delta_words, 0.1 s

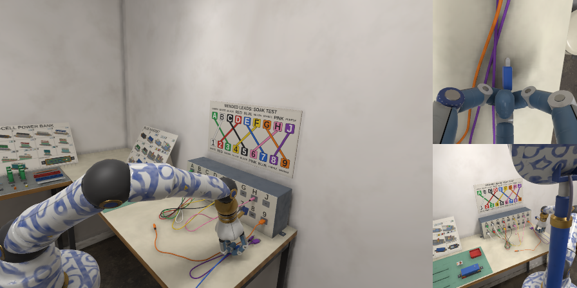R 82 534 651, 16 98 15, 32 9 -94, 3, tips 0 -6 135, 4 8 134, 12 -7 118. Base. Camera 561, 1 24 97, 100 -6 0

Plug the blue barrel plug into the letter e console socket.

R close 3t500510492i493488492m501500500
